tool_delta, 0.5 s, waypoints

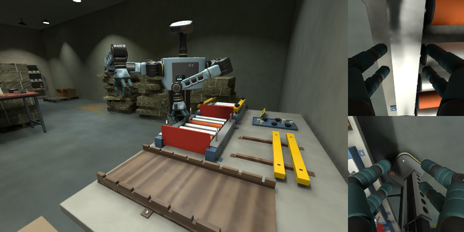R -284 119 872, 0 100 0, -77 0 64, 39, tips 19 -28 131, 19 28 131, -19 28 131, -19 -28 131. L 37 324 962, 9 99 -6, 85 -11 -51, 51, tips 19 34 131, 19 -33 131, -19 -33 131, -19 33 131. Base. Camera 379, -1 28 96, 100 3 0

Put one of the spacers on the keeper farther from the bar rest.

R500500500500500500499t500500500i500500500m500500500r500499500 L517534443501502507489t500494500i500505500m500505500r500495500 B500500500
